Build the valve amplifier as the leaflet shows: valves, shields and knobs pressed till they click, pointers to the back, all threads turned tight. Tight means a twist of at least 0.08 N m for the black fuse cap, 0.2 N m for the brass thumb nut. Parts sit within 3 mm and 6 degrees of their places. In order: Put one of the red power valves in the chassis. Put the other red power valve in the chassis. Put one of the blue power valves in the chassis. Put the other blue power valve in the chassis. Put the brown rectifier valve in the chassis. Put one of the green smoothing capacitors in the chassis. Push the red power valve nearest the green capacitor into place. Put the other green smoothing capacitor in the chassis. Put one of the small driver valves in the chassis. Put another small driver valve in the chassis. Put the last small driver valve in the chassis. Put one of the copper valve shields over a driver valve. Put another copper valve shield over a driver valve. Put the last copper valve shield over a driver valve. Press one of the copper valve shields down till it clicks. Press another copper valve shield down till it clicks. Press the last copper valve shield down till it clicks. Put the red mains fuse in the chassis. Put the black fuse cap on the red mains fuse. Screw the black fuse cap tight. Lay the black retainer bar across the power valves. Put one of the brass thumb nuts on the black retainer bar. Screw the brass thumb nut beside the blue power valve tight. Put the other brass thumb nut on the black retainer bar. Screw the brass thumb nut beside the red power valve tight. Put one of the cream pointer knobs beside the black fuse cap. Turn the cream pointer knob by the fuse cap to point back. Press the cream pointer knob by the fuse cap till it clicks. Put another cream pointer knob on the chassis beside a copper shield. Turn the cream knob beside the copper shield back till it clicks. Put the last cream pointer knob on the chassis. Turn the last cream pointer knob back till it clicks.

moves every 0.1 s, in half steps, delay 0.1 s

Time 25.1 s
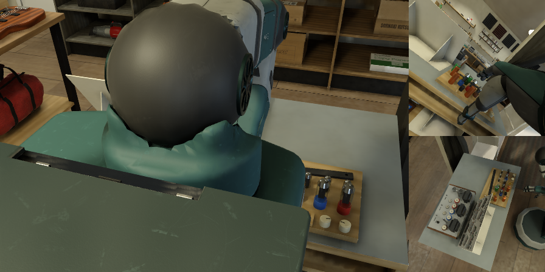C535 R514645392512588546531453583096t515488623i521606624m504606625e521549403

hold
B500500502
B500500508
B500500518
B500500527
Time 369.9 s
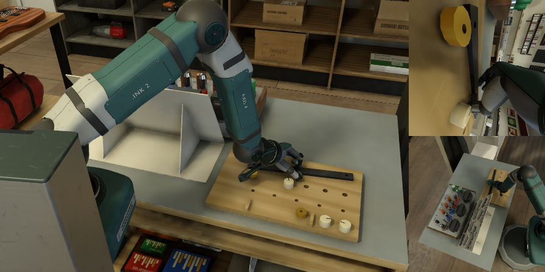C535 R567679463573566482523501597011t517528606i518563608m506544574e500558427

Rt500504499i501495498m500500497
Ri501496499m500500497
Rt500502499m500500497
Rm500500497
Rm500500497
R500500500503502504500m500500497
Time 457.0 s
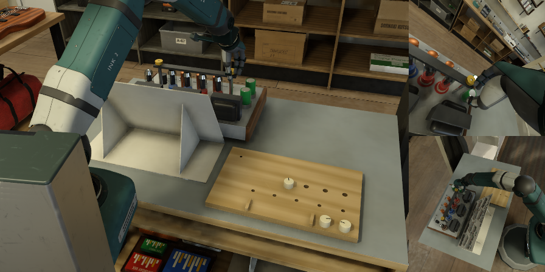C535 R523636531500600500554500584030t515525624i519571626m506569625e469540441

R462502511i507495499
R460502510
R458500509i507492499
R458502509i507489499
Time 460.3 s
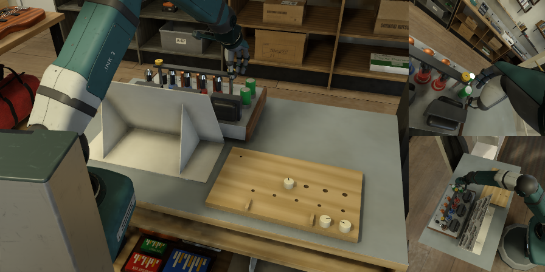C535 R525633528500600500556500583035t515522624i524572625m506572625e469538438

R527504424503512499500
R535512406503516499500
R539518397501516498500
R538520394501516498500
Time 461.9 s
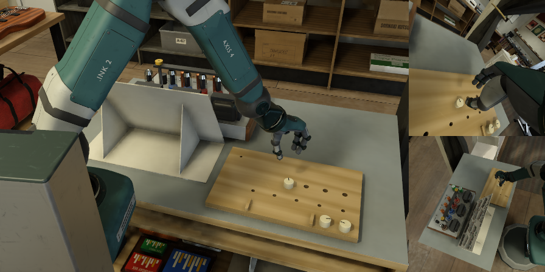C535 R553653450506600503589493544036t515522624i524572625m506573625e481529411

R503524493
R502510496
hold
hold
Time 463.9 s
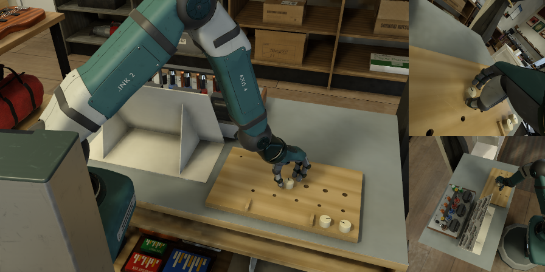C535 R554673449506600503590493543036t515522624i524572625m506573625e494543416

hold
hold
R500500500t500506500i500495500m500494500
Rt500502500i500499500m500499500
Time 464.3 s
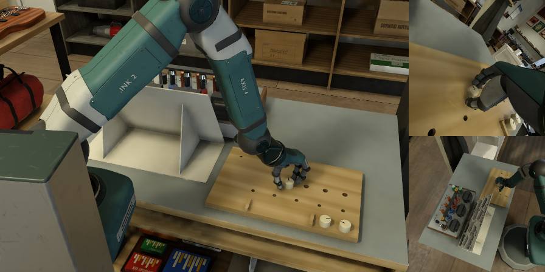C535 R554675449506600503590493543036t515522624i524572625m506572625e495544416

Rt501507499i500498500m500497499
Rt500504500i500496500m500495500
Rm500495500
Rt500502500i500496500m500496500
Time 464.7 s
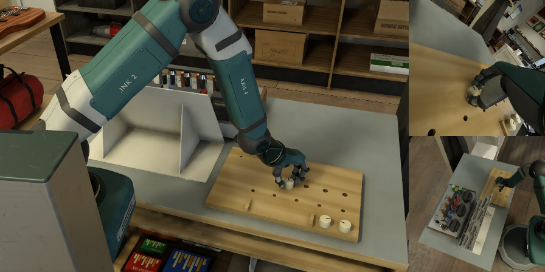C535 R554675449506600503590493543024t515528624i524567625m506567625e495544416

Rt500503500i500496500m500496500
Rt500499500i500496500m500496500
Rt500503499i500499499m500499499
Rt501510497i499497499m500497498
Rt502517495i499495498m500495497
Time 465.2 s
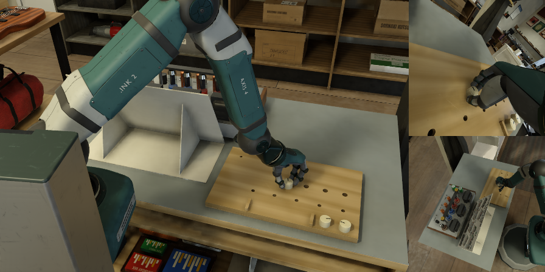C535 R554675449506600503590493543021t515528624i524564625m506564625e495544416

Rt501515496
Ri499493498m500493497
hold
Rt501512497
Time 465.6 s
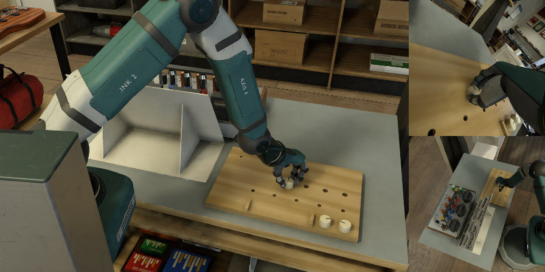C535 R554675449506600503590493543018t516531623i524564625m506564625e495544416

hold
hold
R500484500
R499464502
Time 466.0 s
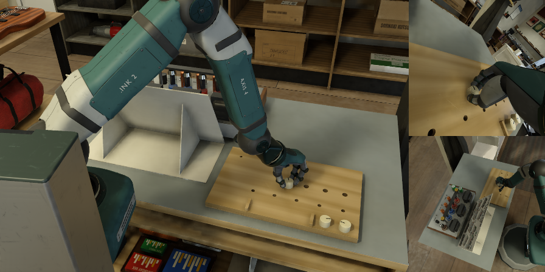C535 R554675449506600503590493543018t516531624i524564625m507563625e495544416

R494434508500498500500
R489412519500496500500
R482402534500492500500
R474406545500488500500
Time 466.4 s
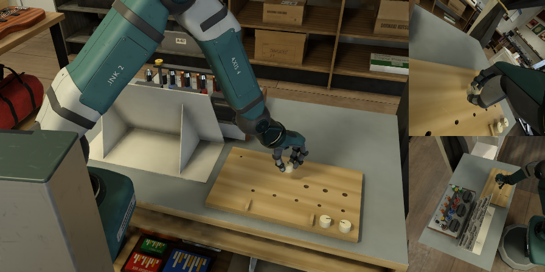C535 R553660451507600503589493545018t516531624i524564625m507563624e488535414

R466416559500486500500
R461426570500482500500
R457436579499480502500
R451444585499480502500
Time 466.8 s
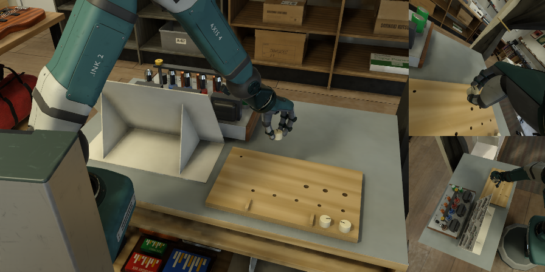C535 R546643464507600503583492555018t516531624i524564625m507563624e474525412

R449452591502480501500
R446460592502480501500
R446466596500478500500
R445472598500478500500
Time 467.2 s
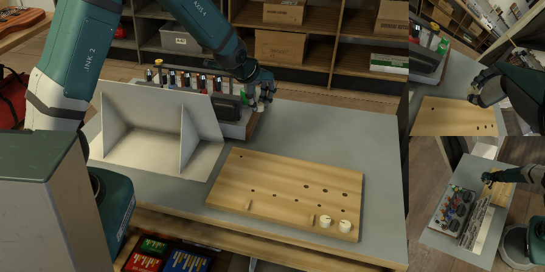C535 R535633482506600504574493567018t516531624i524564625m507563624e466522414

R443476599502480501500
R441480598502480501500
R444482597500480500500
R443486599500480500500
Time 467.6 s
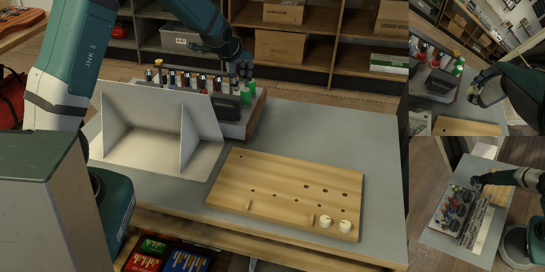C535 R524628503505600505562493578018t516531624i524564625m507563624e463523420

R443488599502482501500
R441490598502482501500
R441492598500482500500
R441496598500482500500
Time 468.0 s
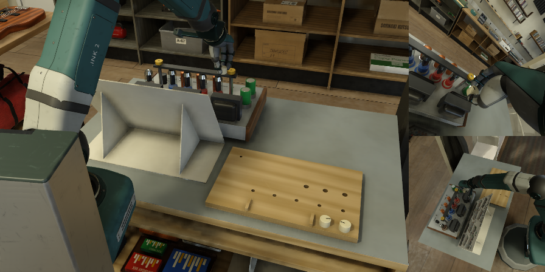C535 R512625523504600505551493586018t516531624i524564625m507563624e461527429

R443500599502484501500
R441502598502484501500t501513496m499494498
R441506598502484501500
R444510597502486501500
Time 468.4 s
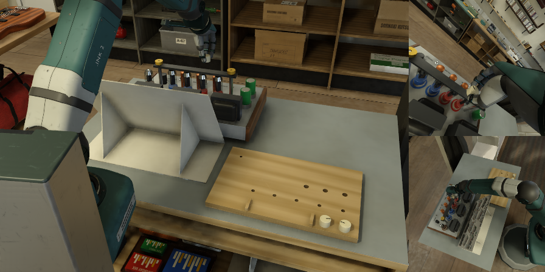C535 R501625544503600505540494591018t516531624i524564625m506563625e459534440

R445516596502486501500
R445522594503486499500
R446532592503488499500
R450542589502490501500
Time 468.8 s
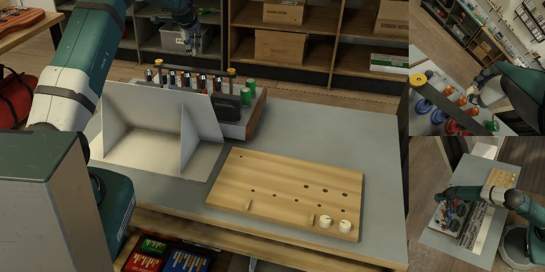C535 R489629564503600506530494595018t516531624i524564625m506563625e457546452

R454558580502490501500
R461574570503492499500
R472588551503494499500
R480594533
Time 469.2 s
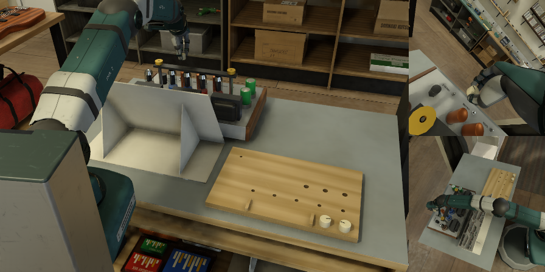C535 R480642580502600506524494597018t516531624i524564625m506563625e455566464

R491578515
R497556505
R502530501
hold
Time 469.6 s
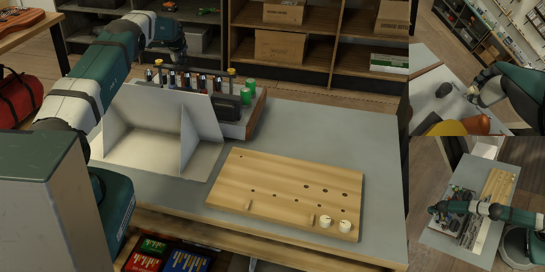C535 R478657584502600506523493597018t516531624i524564625m506563625e454581469

R501502498
R500500500500500500500
hold
hold
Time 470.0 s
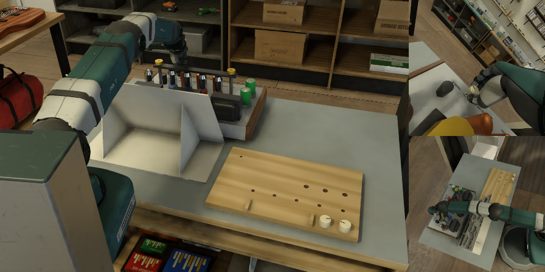C535 R478658583502600507523493597018t516531624i524564625m506563625e455582469

hold
R499508502
R498514504
R498516504
R500514500
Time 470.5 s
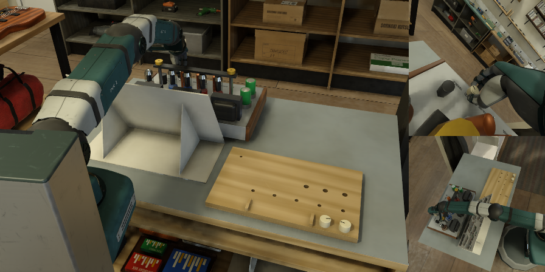C535 R478660584502600507523493597018t516531624i524564625m506563625e454584469

R500508500t500512496m501494498
R500504500
R500502500
hold
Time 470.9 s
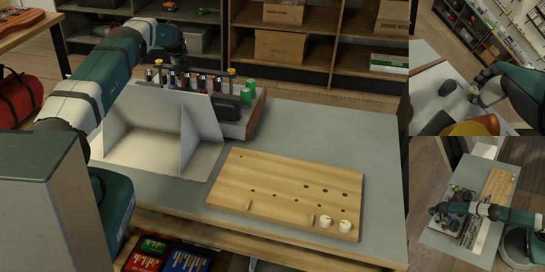C535 R478662584502600507523493597018t515531623i524564625m506564625e455585470

hold
R500506500
R500512500
R500512500
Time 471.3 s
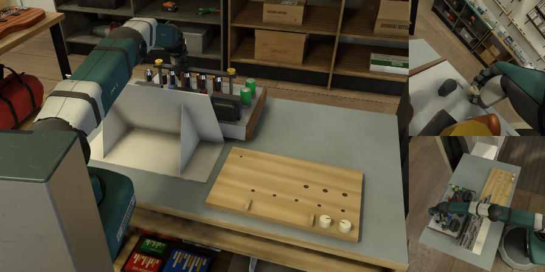C535 R478662584502600507523493597018t515531623i524564625m507564625e455586470

hold
R501502498
hold
hold
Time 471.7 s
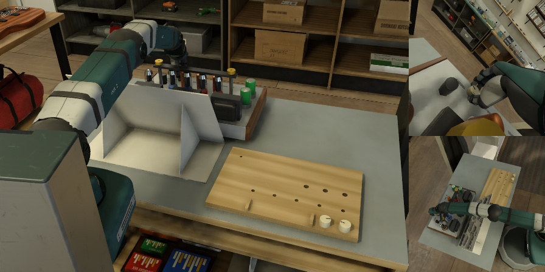C535 R478663584502600507523493597018t515531623i524564625m507564625e455587470

R500502500t501509498i499495499m499496499
R501502503t500503500i500498500m500498500
Rt500499500i500501500m500501500
Rt500497500i500503500m501503500
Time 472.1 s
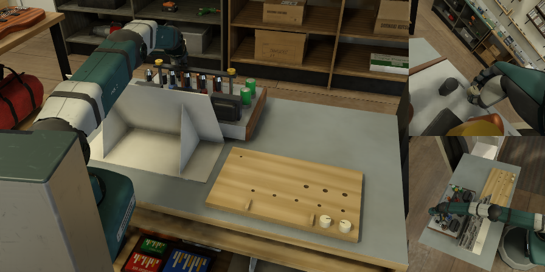C535 R478663584502600507523493597019t514530624i524564625m506564625e455587470

Ri500504500m500504500
hold
Rt500499500i500501500m500502500
Rt501498500i500501500m500502500
R500496500
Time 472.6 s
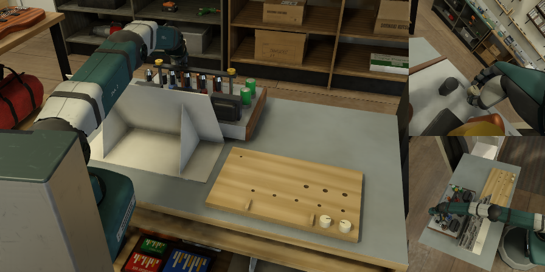C535 R478664584502600507523493597026t514527624i524568625m507568625e455588470

R500484500t500498500
R500472500
R497474501501504503500
R496482505502510510500t500503500i500496500m500495500
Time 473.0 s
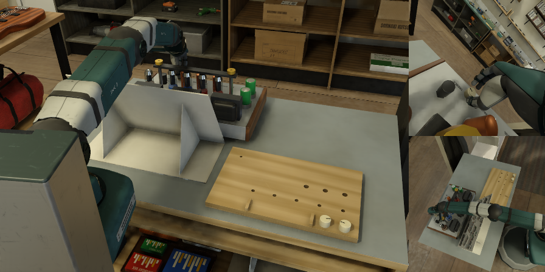C535 R478660584501600507523493597029t515525624i524569625m507569625e455585470

R494490508504516515500
R491498509504522520500i500496500m500495500
R489500510505524522500t500503501i500495500m500495500
R490500511505524522500m500495500
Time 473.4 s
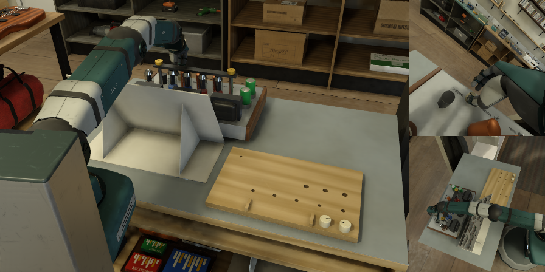C535 R476658586491599510537494593021t515528624i524564625m507564625e454585470

R491502509505524522500t500503500i499495500m500495500
R489502508506524520500t500505500i499495500m500495500
R489502508505520518500t500505500i500495500m500495500
R492506507504516515500t500505500i500495500m500495500
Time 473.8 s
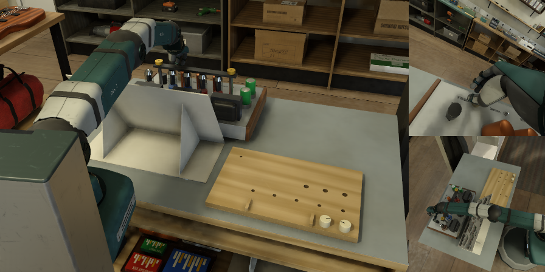C535 R474658589478596517553498584011t515532624i524558625m507557625e454587470

R496518505502510510500t500505500i500495500m500495500
R499524502t500505500i500495500m500495500
R500516500t500505500i500496500
R500506500500500500500t500505500
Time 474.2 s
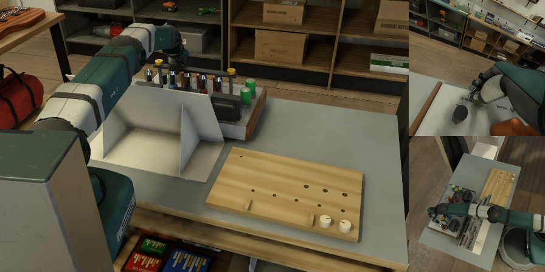C535 R473662590474595519559500581000t515538625i524552626m507551625e453591470

Rt500503499i500498499m500498499
Rt500508497i499496498m499496498
Rt501513495i498494498m499494497
R501500498t500504499i499498500m500498499
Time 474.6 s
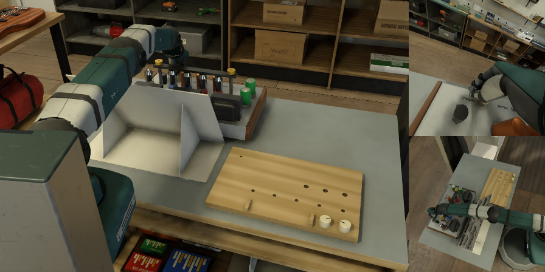C535 R473662590474595519559500581000t515542624i524550625m506550625e453592470

R505500494
R509500486500502500500
R502498486t500503499
R493498486500500500500m499499499
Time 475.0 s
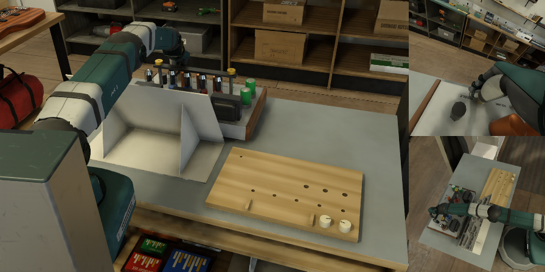C535 R473662588474595520559500580000t515541624i523550626m507551625e454589470

R494500484m499498499
R498500481
R502502481
R505502480
